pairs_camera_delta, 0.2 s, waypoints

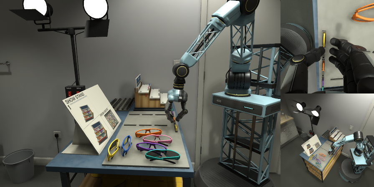R 203 141 1034, -7 97 24, -99 -9 9, 12, tips 0 -19 176, 30 16 178, 0 16 178, -30 17 178. Base. Camera 452, -3 -98 -22

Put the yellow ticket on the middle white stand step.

position x=+4 y=+18 z=-14 rotation rx=-0.4 ry=-0.1 rz=+0.0 grip=+1 thumb thumb_x=+0 thumb_y=-1 thumb_z=+0 index index_x=+0 index_y=+0 index_z=+0 middle middle_x=+0 middle_y=+1 middle_z=+0 ring ring_x=+0 ring_y=+0 ring_z=+0 | base forward=+0 left=+0 turn_left=+0.0
